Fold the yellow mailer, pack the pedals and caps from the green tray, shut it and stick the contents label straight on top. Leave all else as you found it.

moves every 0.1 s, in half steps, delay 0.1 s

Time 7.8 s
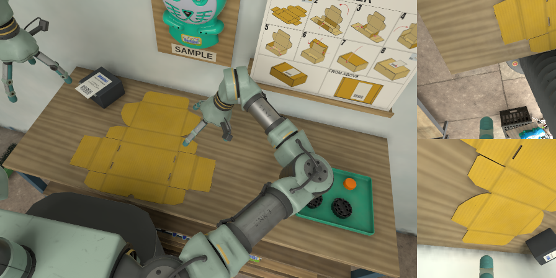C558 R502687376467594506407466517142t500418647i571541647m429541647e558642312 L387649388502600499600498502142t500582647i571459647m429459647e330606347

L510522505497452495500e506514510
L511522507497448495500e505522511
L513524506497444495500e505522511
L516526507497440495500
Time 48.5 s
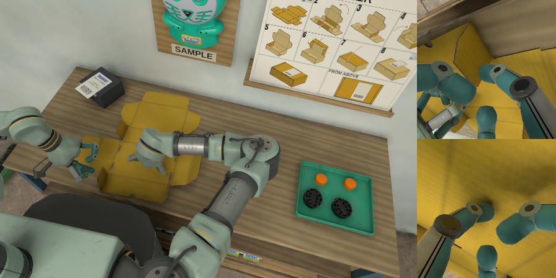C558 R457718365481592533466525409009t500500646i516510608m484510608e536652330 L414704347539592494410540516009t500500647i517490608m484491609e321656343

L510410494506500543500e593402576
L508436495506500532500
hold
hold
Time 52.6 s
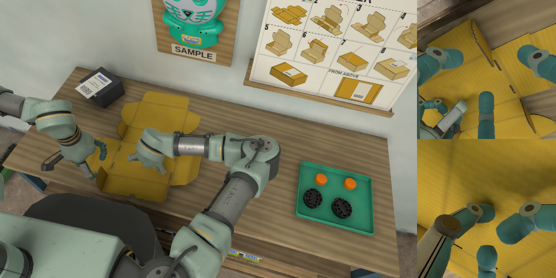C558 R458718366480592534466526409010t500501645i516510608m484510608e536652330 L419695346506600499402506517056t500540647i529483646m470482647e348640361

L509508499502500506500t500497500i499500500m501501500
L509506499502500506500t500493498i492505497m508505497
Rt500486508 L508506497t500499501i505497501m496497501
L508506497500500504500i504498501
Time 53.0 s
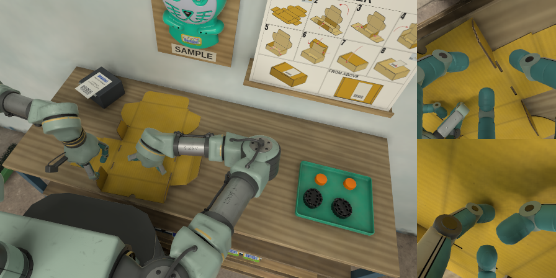C558 R458718366480592534466526409010t500501645i516510608m484510608e536652330 L421697346503600500401503517043t500532646i524486645m476486646e351640363

L506508498500500504500m495497502
L507508500500500504500
hold
hold
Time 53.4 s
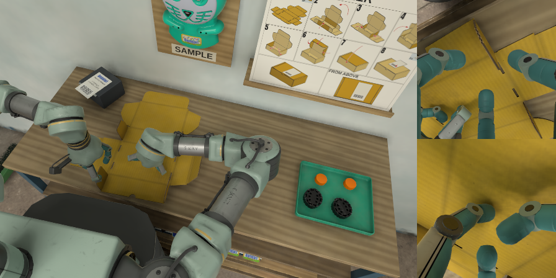C558 R458718366480592534466526409010t500501646i516510608m484510608e536652330 L422698345500600500401500517048t500532647i528484646m473484647e354640364

hold
Rt500485508
hold
L497498499
hold
Rt500484507
hold
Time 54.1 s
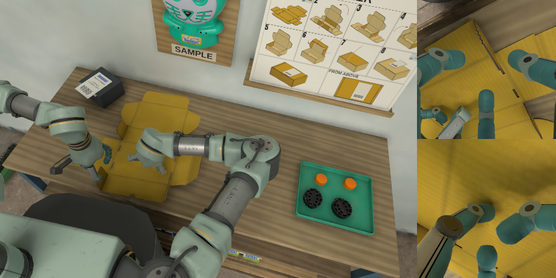C558 R458718366480592533466526409010t500501646i516510608m484510608e536652330 L422699345500600500401500517048t500532647i528484646m472484647e355640364

hold
R502534496 L501524502t500492500i493504500m508505500
R502536496t500485508 L501548502t500488500i490506500m511506500
L502560499t500488500i490506500m511506500
L500548500t500496499i495503499m505503498
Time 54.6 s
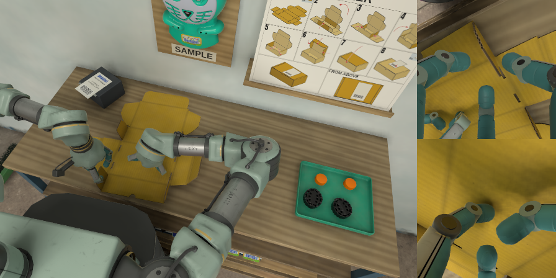C558 R457718366480592534466526409010t500501645i516510608m484510608e536652330 L422704345500600500401500517032t500524647i521488647m479488647e355643364

L500528500t500487494i483509492m517510491
Lt500497499i496502499m504503498
Lt500488495i486508493m514508493
Lt500504503i506497504m493496504
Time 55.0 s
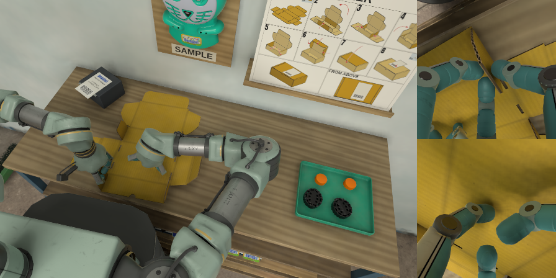C558 R458718366480592534466526409010t500501645i516510608m484510608e536652330 L422709345500600500401500517009t500515644i510494643m491495643e355647363

Lt500498499i496502498m503502499
Lt500507504i508496505m495497505
Lt500505502m499499503
Lm499499503
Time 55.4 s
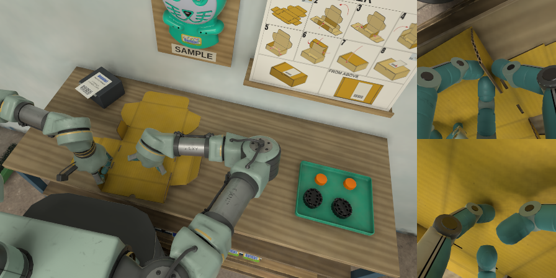C558 R458718366480592534466526409010t500501645i516510608m484510608e536652330 L422709345500600500401500517011t500516645i511493645m490494645e355647363

Rt500484509 Lm503502501
Li501499500
Lm504503500
Lm505503500
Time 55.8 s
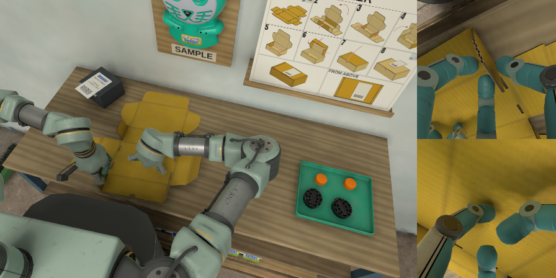C558 R458718366480592534466526409010t500502646i516510608m484510608e536652330 L422709345500600500401500517016t500519647i516491647m491495647e355647363

Lm505503500
Lt500489495i486508492m513508491
Rt500483508 Lt500497500i497502500m502501499
Lt500497501i498501501
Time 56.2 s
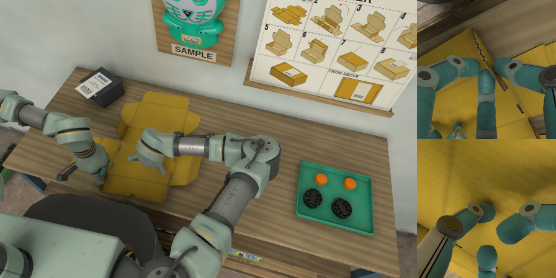C558 R458718366480592534466526409010t500502646i516510608m484510608e536652330 L422709345500600500401500517003t500515645i511494644m499499644e355647363

Lt500504502i500500503
Li497502501
Rt500483508 Lt500503500i496502500
Li495503500m500500501
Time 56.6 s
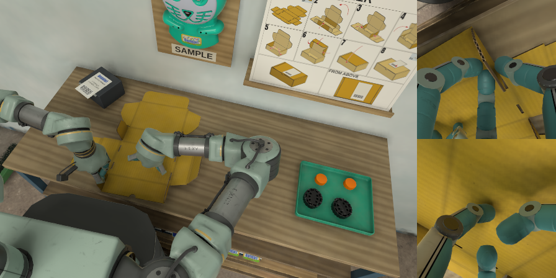C558 R458718366480592534466526409010t500501646i516510608m484510608e536652330 L422709345500600500401500517007t500519647i511494647m497498646e355647363

Rt500482508 Li494503500
Li494503499
Lt500489495i486508490m513507491
Lt500477488i473516477m527514477
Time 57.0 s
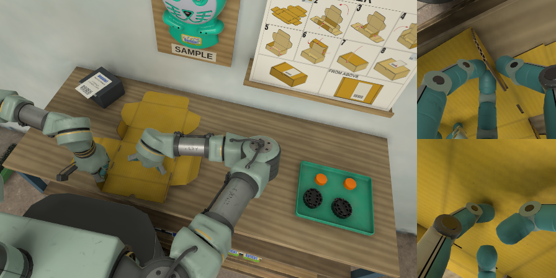C558 R457718366480592534466526409010t500501645i516510608m484510608e536652330 L422709345500600500401500517006t500519647i507496648m495499647e355647363

Lt500499500i496502498m503500499
Lt500491495i483508489m517508488
Lt500480488i470515475m529515474
Rt500483509 L500498504498500501500t500473482i463519464m536519463
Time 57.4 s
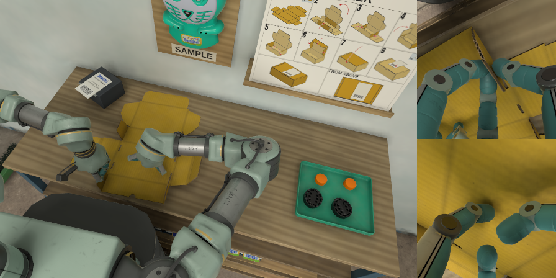C558 R457718366480592534466526409009t500501645i516510608m484510608e536652330 L422709345500600500401500517001t500515645i506499646m496500647e355647363

L508494521492500503500
L514492541486500504500
L516496559479500504500
Rt500484508 L514506567479500504500t500476484
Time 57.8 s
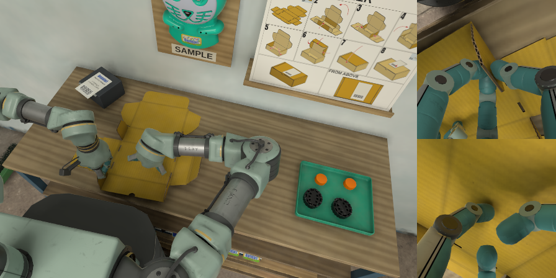C558 R457718366480592534466526410009t500500646i516510608m484510608e536652330 L424708348499600495402500517000t500512644i506499646m497500646e355647363

L513518570479500504500
L512530568479500504500
R504538495 L510544560477500505500
Rt500487506 L506554551477500505500
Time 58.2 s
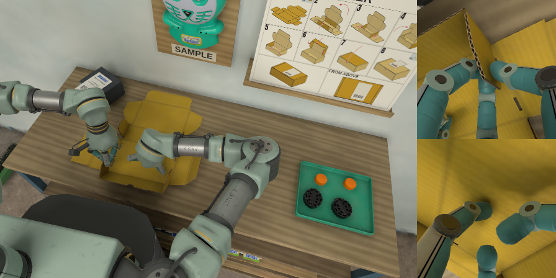C558 R457718366480592534466526410010t500498647i516510608m484510608e536652330 L426709358497598480401500517000t500511643i506499646m497499646e358646364

Rt500488506 L502552534482500505500
L500544519488500503500
Rt500488506 L498530504
hold
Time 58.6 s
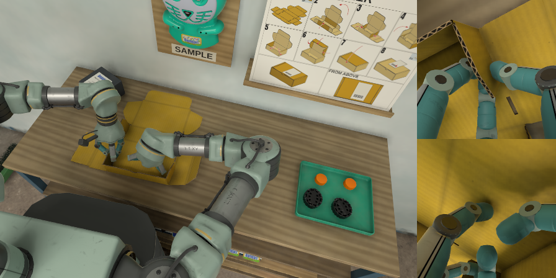C558 R457718366480592534466526410009t500499647i516510608m484510608e536652330 L427715365495595470401500517000t500511643i506499646m497499646e363649365

Rt500488506
Rt500489506
hold
L497510492t500482489i471515475m528516475
Rt500490506 L495502489501500502500t500494497i489506493m511506493
L495494484503500501500t500501500i501500500m499500500
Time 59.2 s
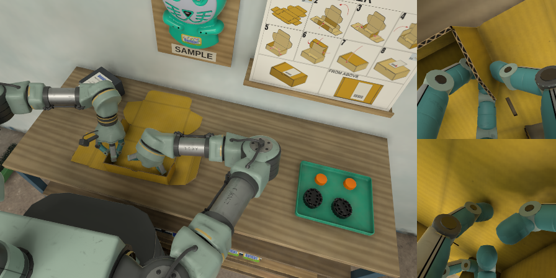C558 R457718366480592534466526410009t500499646i516510608m484510608e536652330 L427716365495595470401500517000t500512643i506499646m497499646e363650365

L495484482504500500500t500502500i501499500m498499500
Rt500490506 L495478482506500498500t500503500i502499499m498499499
L498456489t500503500i502499499m497499499
L497436492t500515502i514491500m483490500
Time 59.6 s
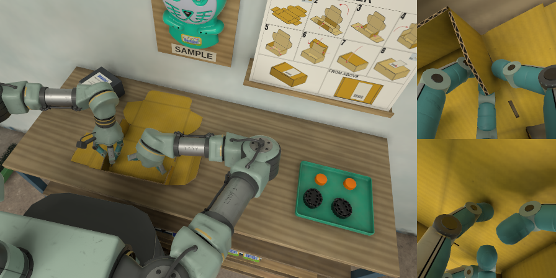C558 R457718366480592534466527410009t500499647i516510608m484510608e536652330 L426713362495596473401500517005t500515644i509497647m494497646e361648365

L498420494t500522502i519487500m478487500
Rt500491505 L500420500502500499500t500517502m481488501
L503438527513500499500t500507501
L508462561528500496500t500498501
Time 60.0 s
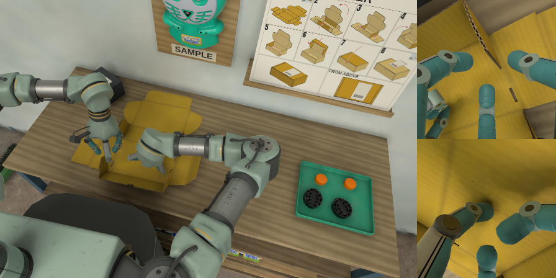C558 R457718366480592534466527410009t500500646i516510608m484510608e536652330 L426702361495596474401500517043t500534646i524487646m477487646e360641365

Rt500492505 L512482587539500494500
L515490599544500491500i500499500
L515492602547500492500
L514494597545500493500
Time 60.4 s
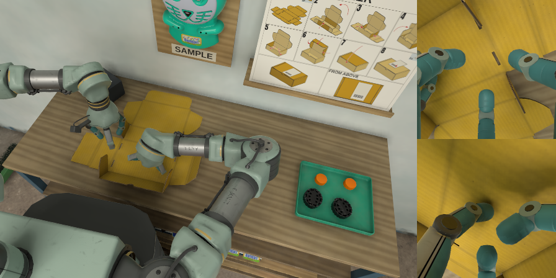C558 R457718366480592534466527410009t500500646i516510608m484510608e536652330 L428697374498600493401500517048t500533647i528484646m472484647e360636365

L509504575535500495500
L505516546523500495500
Rt500492505 L501518521
hold
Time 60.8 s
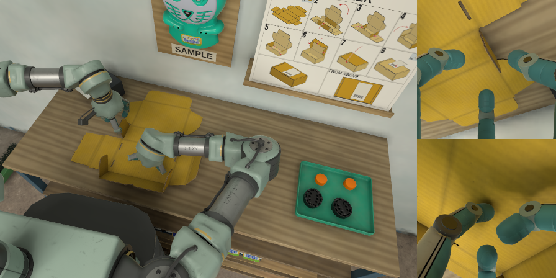C558 R457718366480592534466527410009t500500646i516510608m484510608e536652330 L430697389502599515401500517048t500532647i528484646m472484647e360635365

L501502502
hold
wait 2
Rt500493505 L503524505500502500500t500496500i497502500m504502500
R504538491 L506546510500506500500t500488500i490506500m511506500
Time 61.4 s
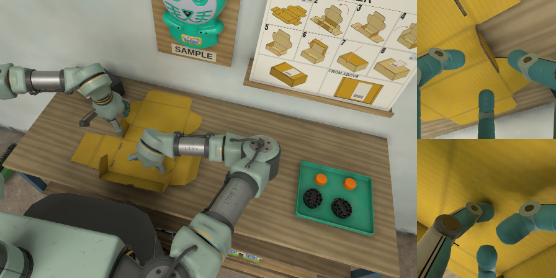C558 R457718366480592534466527410009t500500646i516510608m484510608e536652330 L430699390503598517401500517048t500532647i528484646m472484647e360637365

L507560512t500488500
Rt500492505 L506548510500506500500t500495500i495503500m504502500
L503530505t500491497i489506496m511507495
Lt500497500i497501500m503502500
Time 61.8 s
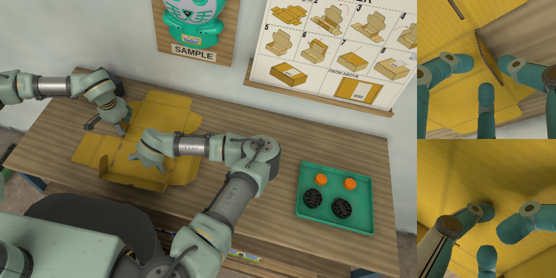C558 R458718366480592535466527410010t500501646i516510608m484510608e536652330 L431707392503599517402500520027t500521647i519489646m481489647e361642365

Lt500493497i492505496m509505496
Lt500485493i482511489m519511489
Lt500498499i497502499m503502499
Lt500494498i493504497m507504497
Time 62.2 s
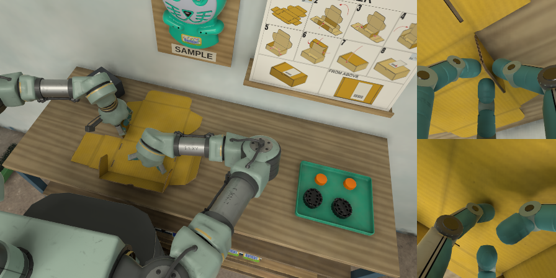C558 R458718366480592534466527410010t500501646i516510608m484510608e536652330 L431709392504598517402500521006t500513643i510495642m492495642e361643365

Lt500508504i505497506m490495506
Rt500491505
Lt500506503i503499504m492496504
Li498501501
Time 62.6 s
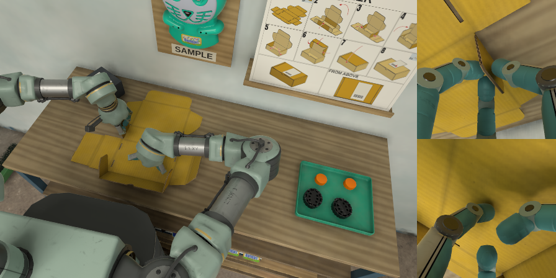C558 R458718366480592534466527410010t500501646i516510608m484510608e536652330 L431709392504598517402500521012t500517646i510494645m488493645e361643365

Li496502500
Li496502500
Li496503500
Li496503500
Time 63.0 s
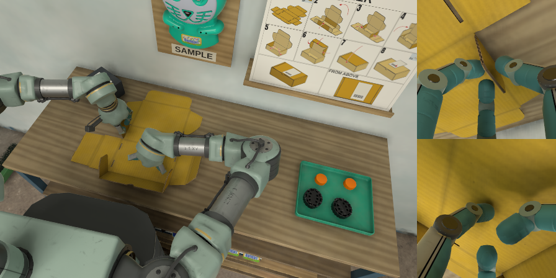C558 R457718366480592534466527410009t500500646i516510608m484510608e536652330 L431709392504598517402500521014t500519647i508495647m485492647e361643365

Rt500492505 Lt500491496i491505494m510506495
Lt500498500i499500500m501500500
Lt500495500i499500501m503502501
Lt500502501m501501502
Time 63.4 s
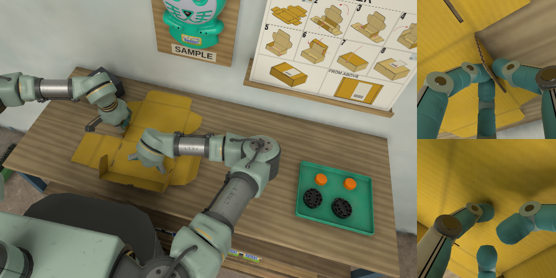C558 R457718366480592534466527410009t500501646i516510608m484510608e536652330 L431709392504598517402500521004t500515646i503498645m489494645e361643365

Lm503502501
Lm505503500
Lm506503500
Lm506503499
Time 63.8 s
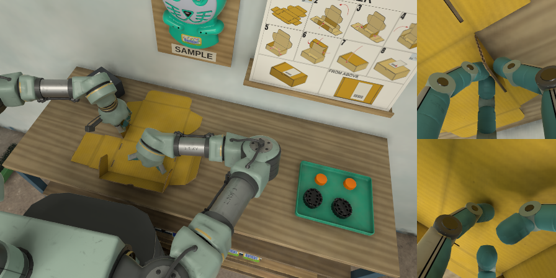C558 R457718366480592534466527410009t500501646i516510608m484510608e536652330 L431709392504598517402500521006t500517647i504498647m490495647e361643365

Lt500490496i488506492m513507492
Lt500479489i474514479m526514479
Lt500470481i463520463m535520465
Lt500472481i463520462m535519465
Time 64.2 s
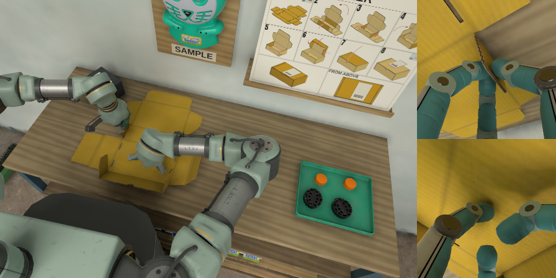C558 R457718366480592534466527410009t500501646i516510608m484510608e536652330 L431709392504598517402500521000t500513646i504499647m494498646e361643365

L500498496
L498494478503500501500m534518466
L497492457504500500500
L491496442506500498500e486494497
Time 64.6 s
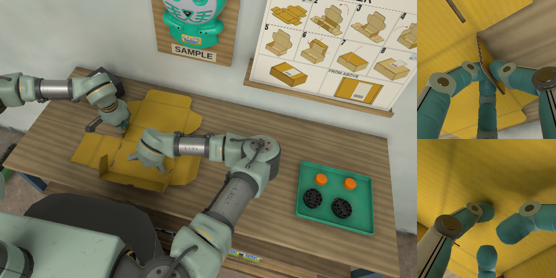C558 R457718366480592534466527410010t500501646i516510608m484510608e536652330 L432708391504598517402500521000t500511645i503498647m494498646e361643365

L487506435504500500500
R502538489 L484518434504500500500
L487530435504500500500
Rt500485509 L487546442503500501500
